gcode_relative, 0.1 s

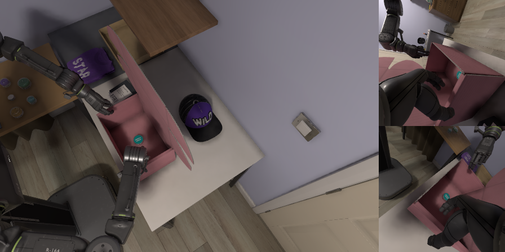R 508 -153 192, 10 -34 -94, -2 94 -34, 56, tips 13 5 105, 20 73 105, 6 74 106, -8 34 56, -17 33 50. L 497 169 187, 53 1 -85, -2 100 0, 47, tips 13 -10 104, 20 -69 105, 5 -69 105, -9 -34 56, -18 -33 50. Base. Camera 532 -481 1169, 22 35 -91, 85 -52 0

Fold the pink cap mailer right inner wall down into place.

T1 G91 G1 X-0.1 Y0.3 Z-6.2 A0.0 B0.0 C0.0 S47.7
T2 G91 G1 X0.0 Y0.0 Z-5.1 A0.0 B0.0 C0.0 S36.5
